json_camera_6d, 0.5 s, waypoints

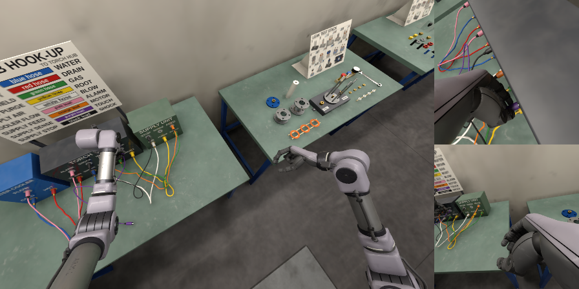R 242 83 622, -63 57 52, -27 -79 55, 23, tips 15 28 125, 22 66 125, 5 66 125, -11 40 66, -27 38 59. L -488 46 802, 35 5 93, 72 -65 -24, 7, tips 15 -35 124, 21 -58 126, 5 -57 125, -12 -43 56, -28 -40 50. Base. Head 0 64. Camera 874, 0 -44 -90
{"right": {"position": [0.242, 0.083, 0.622], "rotation": [-0.725, -0.210, -0.656, -0.269, -0.791, 0.550], "gripper": 0.023, "thumb": [0.015, 0.028, 0.125], "index": [0.022, 0.066, 0.125], "middle": [0.005, 0.066, 0.125], "ring": [-0.011, 0.040, 0.066], "little": [-0.027, 0.038, 0.059]}, "left": {"position": [-0.488, 0.046, 0.802], "rotation": [-0.591, -0.762, 0.265, 0.725, -0.646, -0.240], "gripper": 0.007, "thumb": [0.015, -0.035, 0.124], "index": [0.021, -0.058, 0.126], "middle": [0.005, -0.057, 0.125], "ring": [-0.012, -0.043, 0.056], "little": [-0.028, -0.040, 0.050]}, "base": [0.000, 0.000, 0.000], "head": [0.000, 1.116]}

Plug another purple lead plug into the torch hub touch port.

{"right": {"position": [0.242, 0.082, 0.622], "rotation": [-0.725, -0.209, -0.656, -0.269, -0.791, 0.550], "gripper": 0.023, "thumb": [0.015, 0.028, 0.125], "index": [0.022, 0.065, 0.125], "middle": [0.005, 0.066, 0.125], "ring": [-0.012, 0.040, 0.066], "little": [-0.027, 0.038, 0.059]}, "left": {"position": [-0.490, 0.041, 0.803], "rotation": [-0.595, -0.763, 0.254, 0.724, -0.646, -0.243], "gripper": 0.000, "thumb": [0.017, -0.049, 0.120], "index": [0.020, -0.048, 0.122], "middle": [0.005, -0.052, 0.122], "ring": [-0.012, -0.043, 0.056], "little": [-0.027, -0.040, 0.051]}, "base": [0.000, 0.000, 0.000], "head": [0.001, 1.116]}
